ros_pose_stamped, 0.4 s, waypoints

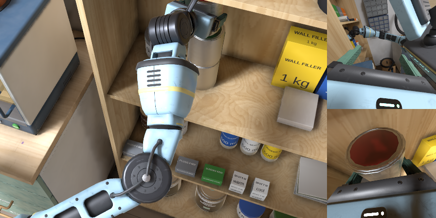R 752 -470 283, 87 -15 -46, -17 -99 0, 95. L 386 106 373, -16 -99 -7, -91 17 -38, 110. Camera 14 -624 992, 51 18 -84, 34 -94 0
right_pose: {position: {x: 0.7524, y: -0.4697, z: 0.2827}, orientation: {x: 0.852, y: -0.070, z: 0.517, w: 0.044}}
right_gripper: {position: 0.0953}
left_pose: {position: {x: 0.3856, y: 0.1061, z: 0.3725}, orientation: {x: 0.358, y: -0.638, z: 0.536, w: 0.422}}
left_gripper: {position: 0.1100}

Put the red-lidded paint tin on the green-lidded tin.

right_pose: {position: {x: 0.7590, y: -0.4814, z: 0.2745}, orientation: {x: 0.849, y: -0.073, z: 0.522, w: 0.048}}
right_gripper: {position: 0.0800}
left_pose: {position: {x: 0.3846, y: 0.1069, z: 0.3727}, orientation: {x: 0.357, y: -0.638, z: 0.536, w: 0.422}}
